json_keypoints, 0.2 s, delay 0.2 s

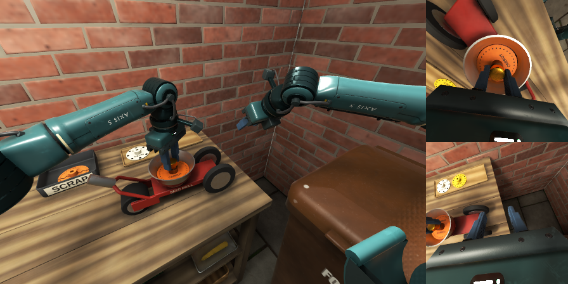R 516 -298 221, 68 7 -73, 11 -99 0, 48. L 517 -50 140, 2 1 -100, -72 69 0, 31. Base. Camera 112 -31 478, 77 -29 -57, -35 -94 0
{"right": {"points": [435.0, -306.9, 308.8, 512.7, -264.4, 221.0, 519.9, -331.5, 220.9]}, "left": {"points": [514.8, -51.1, 260.3, 498.5, -32.1, 140.2, 534.9, -67.2, 140.4]}, "base": [0.0, 0.0, 0.000]}

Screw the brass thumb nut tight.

{"right": {"points": [435.0, -307.0, 308.7, 512.6, -264.5, 221.0, 519.8, -331.6, 220.8]}, "left": {"points": [514.5, -50.9, 259.4, 515.7, -39.3, 139.6, 516.8, -59.2, 139.3]}, "base": [-0.1, 0.1, 0.000]}
